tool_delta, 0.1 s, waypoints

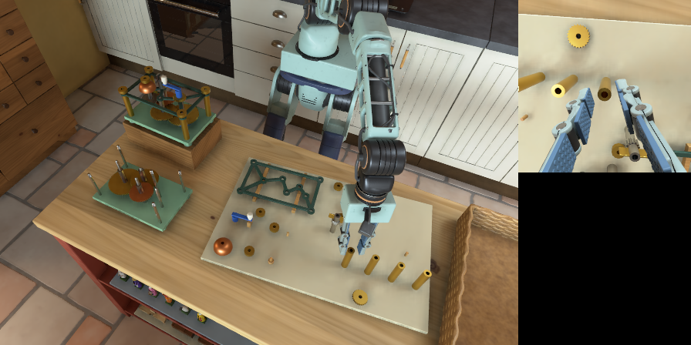R 234 765 401, 0 99 -13, -100 0 -1, 32. Base. Camera 1703, 1 77 63, 100 -1 0

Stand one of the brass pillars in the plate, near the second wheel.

R496500528499500500500 B500500500
